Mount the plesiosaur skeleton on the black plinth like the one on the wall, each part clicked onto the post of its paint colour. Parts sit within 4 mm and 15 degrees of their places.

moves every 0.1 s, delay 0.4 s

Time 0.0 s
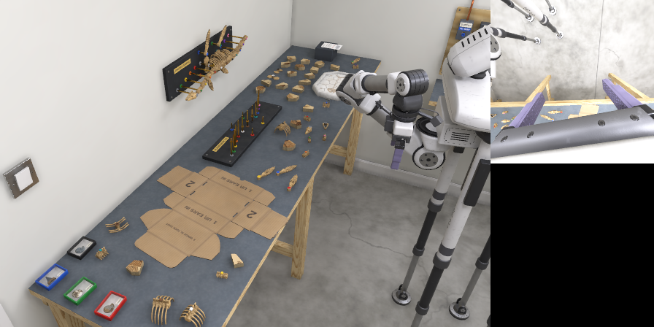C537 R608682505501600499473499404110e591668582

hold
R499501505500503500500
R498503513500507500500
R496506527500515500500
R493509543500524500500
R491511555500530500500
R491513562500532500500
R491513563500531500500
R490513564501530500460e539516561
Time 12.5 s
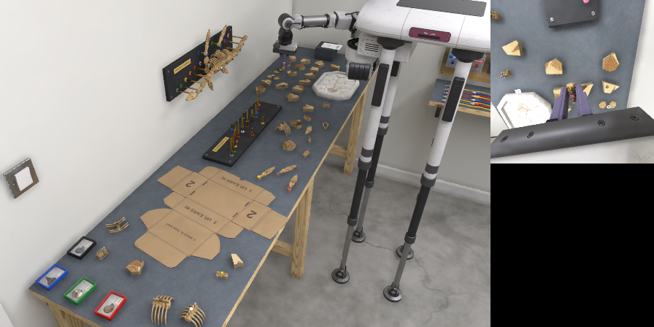C537 R546725754500600500406500535015e635672770

R462510468499495500500
R469510486
R478508499
R488504504
R496502502
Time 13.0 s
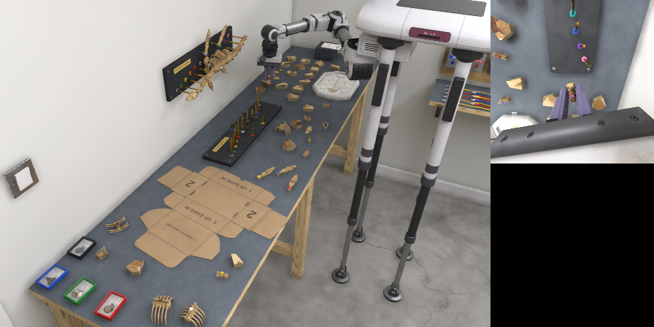C537 R526728727500600500402500522015e605671769

hold
hold
R499507500
R498515499
R499516499
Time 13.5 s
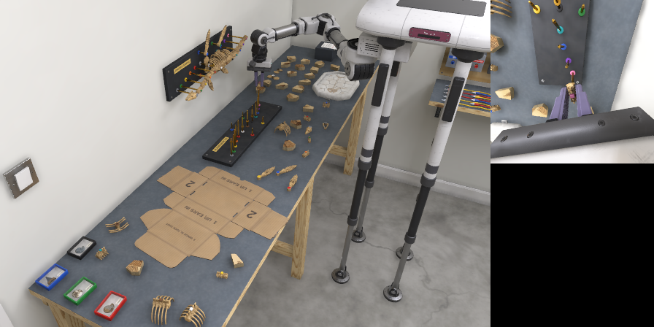C537 R516732724500600499402500520015e595673766

R500511500
hold
R500501500
hold
R500500500
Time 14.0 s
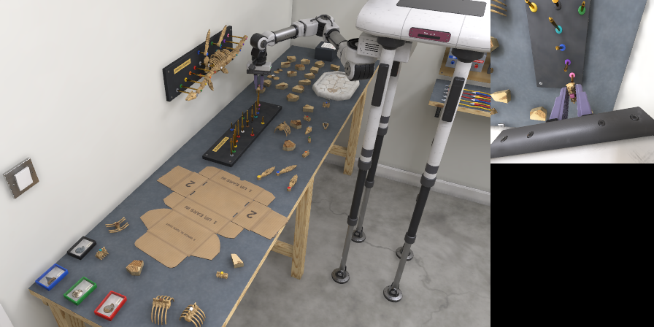C537 R515736724500600499402500520015e595675767

R500501500
R500505500
R500511500
R500515500
R500521500
R501521500
R501519500
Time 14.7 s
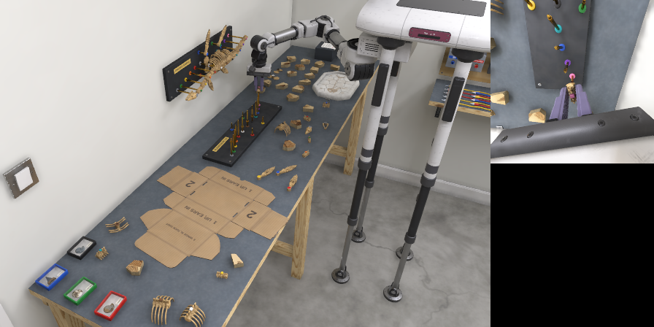C537 R515738724500600500402500520015e595676767

R501510500
R501501500
R501497500
R501495500
R501494500
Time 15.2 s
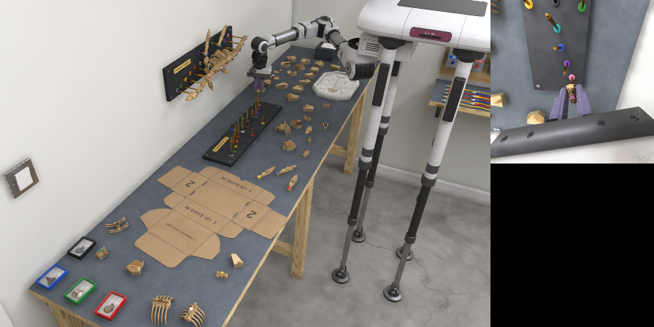C537 R515740724499600500402499520016e595677767

hold
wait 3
R501499500
hold
hold
hold
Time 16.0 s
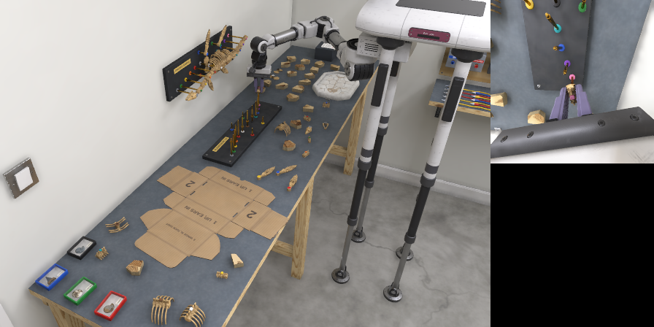C537 R515740724500600500402500520015e595677767

R500500500
hold
hold
hold
R500500500500500500510
hold
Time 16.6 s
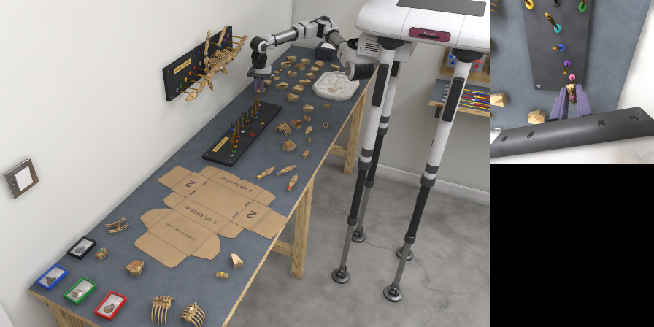C537 R515740724500600500402500520015e595677767

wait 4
R500498500
R501488500
R503477502
R509472509500501500500
R518474517501502499500
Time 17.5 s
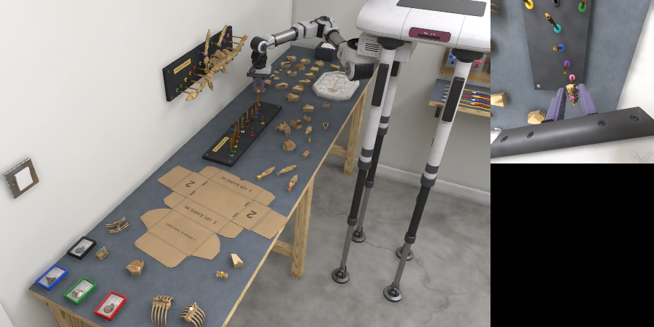C537 R515740724500600500402500520025e595677767

R530482529502503499500
R540490539502504499500
R547498545502505499500
R548503546502505500500
R548506545502504499500
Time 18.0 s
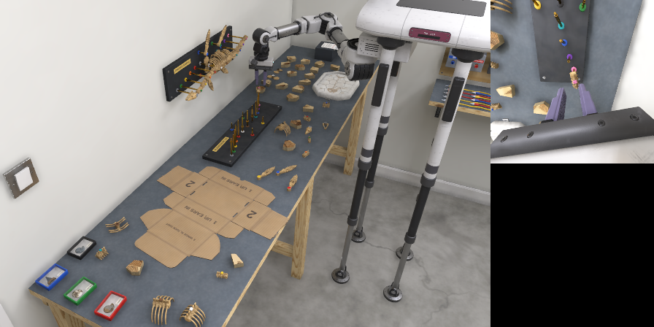C537 R518731726500600500402500521025e600672767

R547507545502504499500
R547508545503505499500
R548509546503505499500
R548509546503505499500
R547509545502505499505
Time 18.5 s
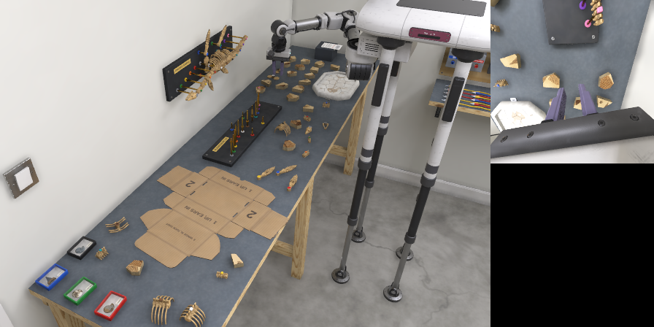C537 R542728748501600504404500528025e629671770

R547509545502505498500
R547509545503504498500
R547509546503504499500
R547510545503505499500e532511484
R548510545503505498500e527510485
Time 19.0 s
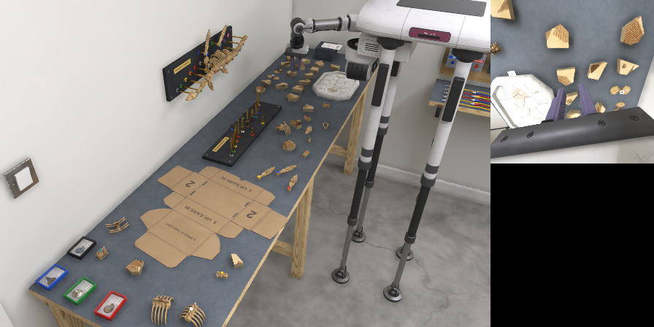C537 R567733771502600508407499537025e656674764

R548510545503505498500e522506486
R548510546502505499500e519505487
R547510545502505499500e516506489
R547510545503504499500e513507491
R547511545503504498500e510507493
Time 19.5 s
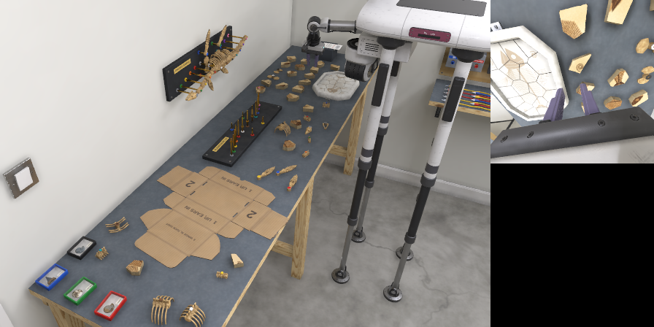C537 R592738794505599512410500544030e673679756

R548511545503505498500
R547510545503505498500
R547510545503505499500
R547510546502504499500
R547511546502504498500
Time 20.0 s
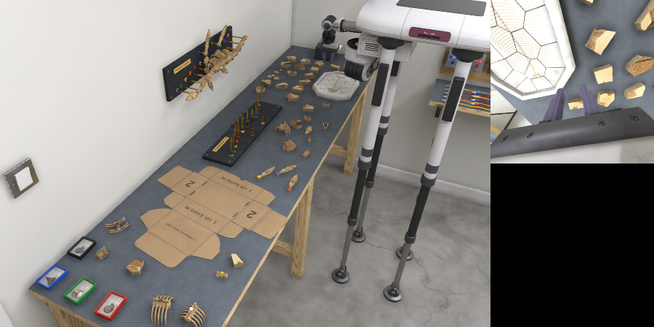C537 R617743817509599515414500551030e681682750

R546510545503505498500
R544509543503505498500
R540508539503504498500
R528507529
R517504519501502499500
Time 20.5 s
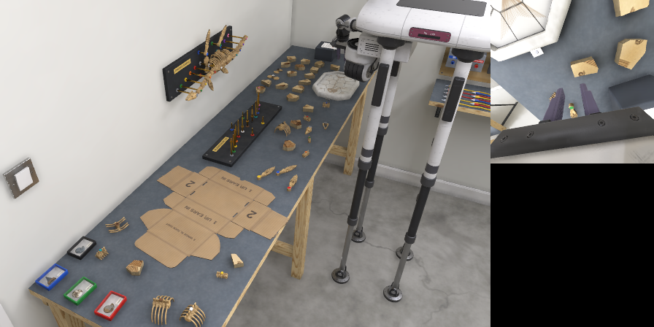C537 R642748839512598517419500558030e680686751

R507501509501501500500
hold
hold
hold
hold
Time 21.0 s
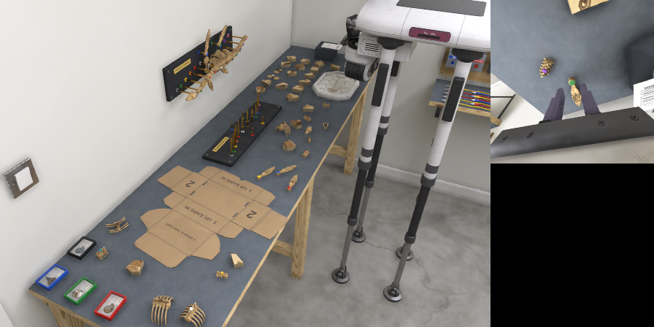C537 R660752855516597519422500563030e673689757

R499506501
R499513501
R500519500
R500519500
R500517500
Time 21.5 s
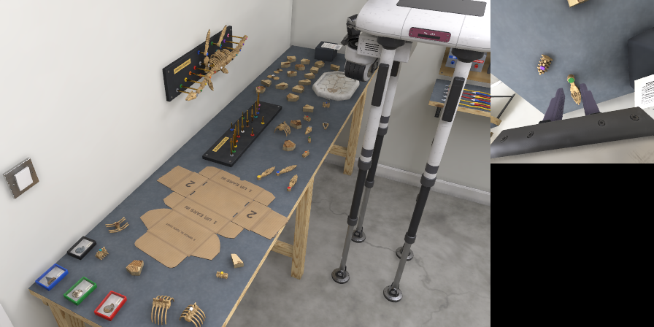C537 R661752856516597520423500563030e673690757

R499514500
R500510500
R500506500
hold
hold
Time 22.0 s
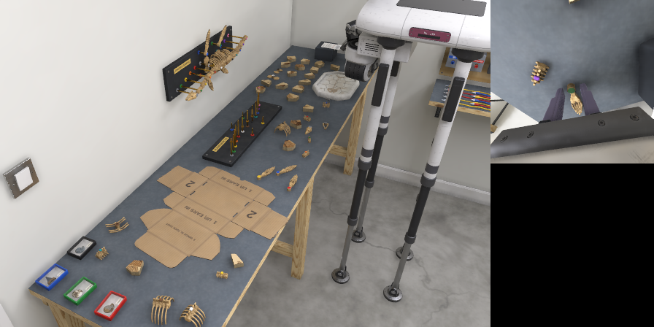C537 R661761857516597520423500563030e672694758

R500503500500500500470
hold
hold
hold
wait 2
R500501501
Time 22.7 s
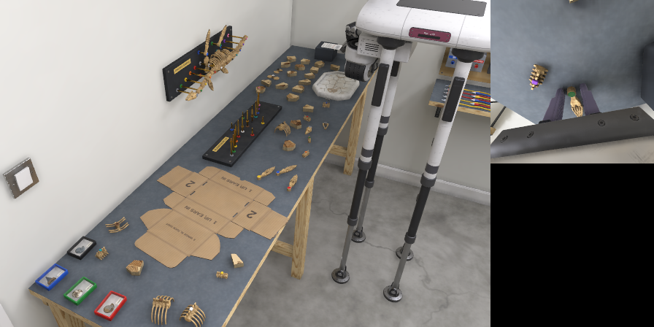C537 R661763857516597520423499563030e672695757

R499493501
R499484501
R500476500
R501476499
R500485500
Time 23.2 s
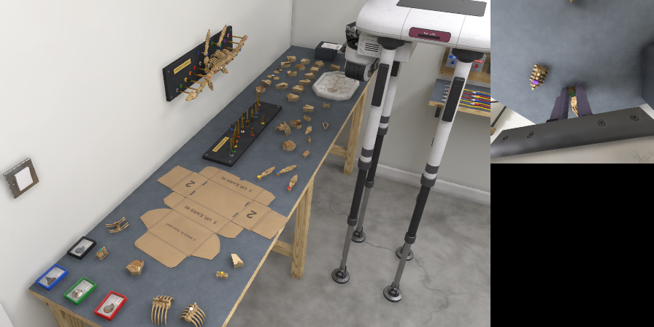C537 R661763856516597520423499563015e672695757

hold
R500500500
hold
R500498500
R500491500
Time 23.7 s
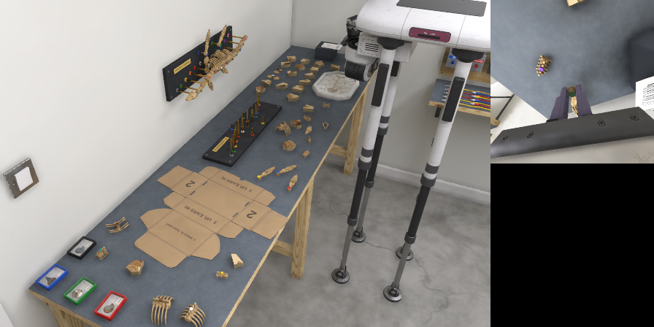C537 R661753857515597520422499563015e672690757

R499482499
R494469493500499500500e505486497
R486460486500497500500e510482492
R474463473500496500500
R462471461499494500500
R456481454499493500500
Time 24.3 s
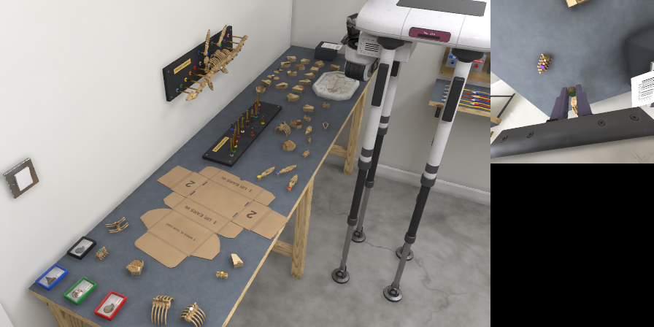C537 R661750856516597520422499563015e673688757

R453486452499493500500
R452491451499493500500
R452493450499493501500
R452494450499493501500
R452495450499493501500
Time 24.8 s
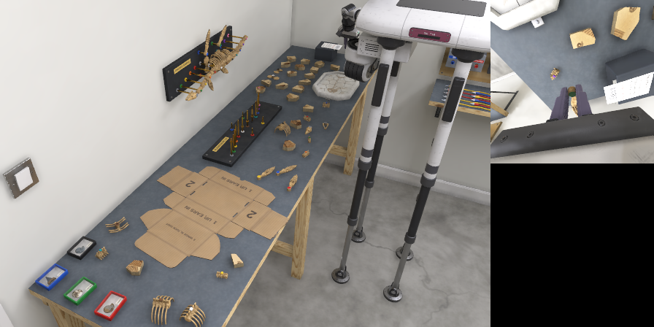C537 R646734842514597522417500556015e680679750

R451496450499492500500e495494503
R451497450499492500500e492496506
R450497450500492501500e488495509
R451497450499493501500e483494512
R451497450499493500500
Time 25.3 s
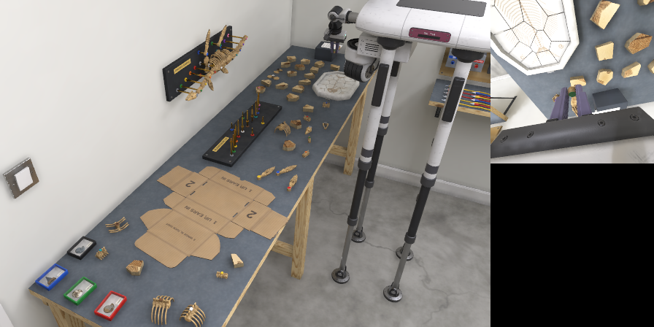C537 R621729817511597523411500546015e683673746

R451498451499492500500
R451498451500492500500
R452498451500493501500
R452498450499493501500
R452498450499492500500
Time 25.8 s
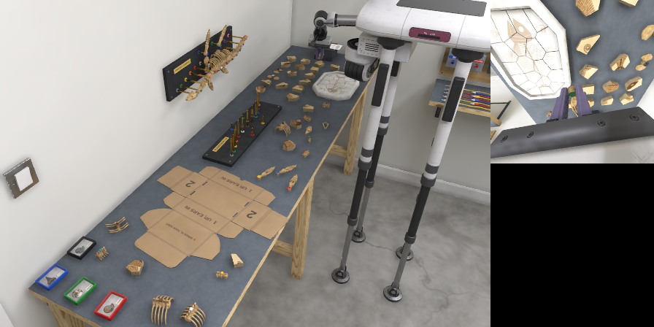C537 R596728792509597524406500534015e677669751

R452498451499492500500
R452499451500493500500
R452499451500493501500
R452499450500492501500
R452500451499492500500
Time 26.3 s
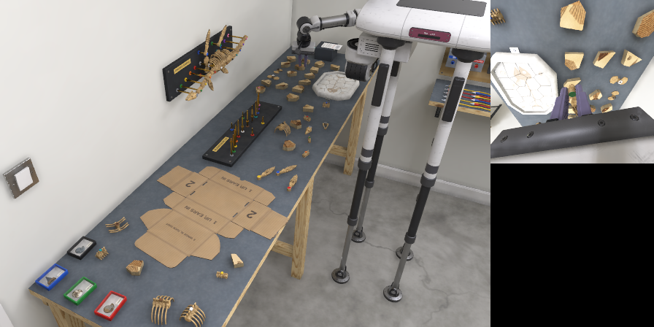C537 R571727768505597524402500521015e657665761

R452500451499493500500
R453501451499493500500
R453501451500493501500
R452502451500492501500
R452503451500492501500
